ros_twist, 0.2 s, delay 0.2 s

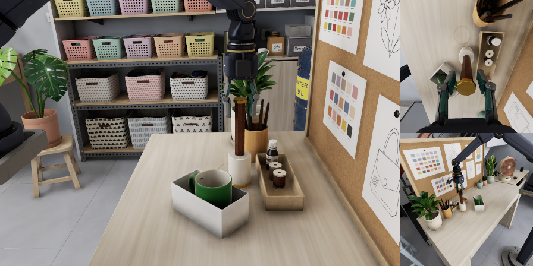R 556 279 201, 0 0 -100, 100 9 0, 46. Camera 507 -476 454, -6 92 -38, 100 5 -4

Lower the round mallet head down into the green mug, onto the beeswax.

twist: {linear: {x: -0.001, y: -0.001, z: -0.021}, angular: {x: 0.00, y: 0.00, z: 0.00}}
gripper: {position: 0.014}
